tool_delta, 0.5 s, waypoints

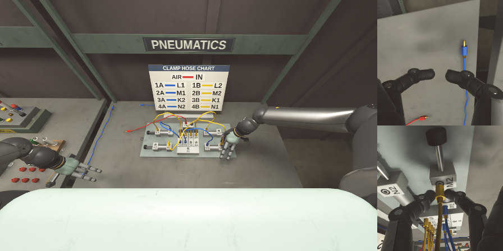R 216 733 336, -34 94 1, -9 -2 -100, 12, tips 0 -16 145, 23 100 131, 0 14 147, -23 101 130. L -579 709 159, -1 100 -1, -97 -1 25, 15, tips 0 17 129, 23 -102 129, 0 -16 131, -23 -102 130. Base. Head 0 57. Camera 818, 0 84 54, 100 0 0

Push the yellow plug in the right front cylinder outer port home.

R500500500500500500488t500525487i500492506m500462476r500490507 L500500500500500500499t500500500i500501500m500500500r500501501 B500500500
